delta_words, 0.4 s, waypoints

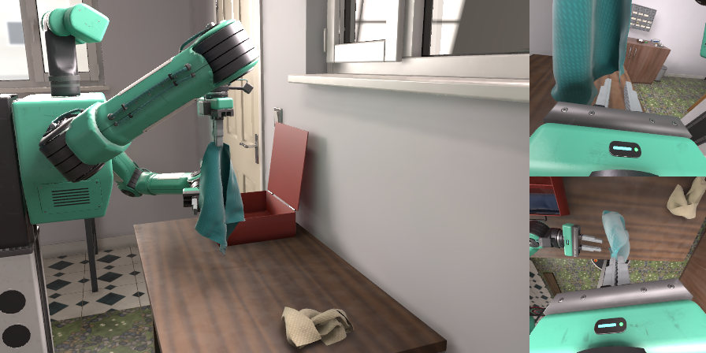R -132 206 1286, 0 100 -1, 52 -1 -85, 2. L -194 418 1342, 14 14 -98, -99 0 -14, 25. Base. Camera 618, 0 23 97, 100 2 0

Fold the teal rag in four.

R right 0 close 2 L up 4 near 13 close 3 B500500500
